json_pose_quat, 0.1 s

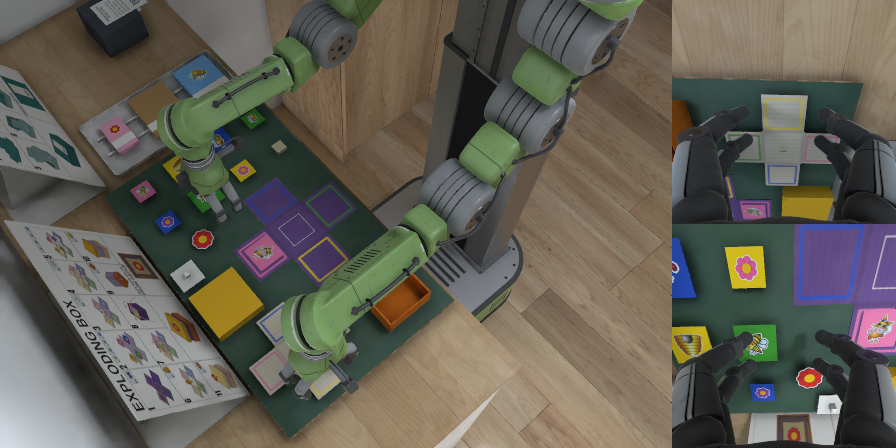R 518 -178 924, -1 1 -100, 0 100 1, 69, tips 19 -42 146, 18 43 146, -18 43 146, -18 -43 146. L 574 230 932, 0 0 -100, 100 0 0, 76, tips 18 46 147, 18 -46 147, -18 -46 147, -18 46 147. Base. Camera 727 509 2085, -27 -37 -89, -77 64 -3
{"right": {"position": [0.518, -0.178, 0.924], "rotation": [0.003, 0.001, -1.000, -0.003], "gripper": 0.069, "thumb": [0.019, -0.042, 0.146], "index": [0.018, 0.043, 0.146], "middle": [-0.018, 0.043, 0.146], "ring": [-0.018, -0.043, 0.146]}, "left": {"position": [0.574, 0.230, 0.932], "rotation": [0.001, 0.707, 0.708, -0.001], "gripper": 0.076, "thumb": [0.018, 0.046, 0.147], "index": [0.018, -0.046, 0.147], "middle": [-0.018, -0.046, 0.147], "ring": [-0.018, 0.046, 0.147]}, "base": [0.000, 0.000, 0.000]}

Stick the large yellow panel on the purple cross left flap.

{"right": {"position": [0.520, -0.231, 0.925], "rotation": [0.003, 0.000, -1.000, 0.001]}, "left": {"position": [0.574, 0.230, 0.931], "thumb": [0.018, 0.046, 0.146], "index": [0.018, -0.046, 0.146], "middle": [-0.018, -0.046, 0.146], "ring": [-0.018, 0.046, 0.146]}}
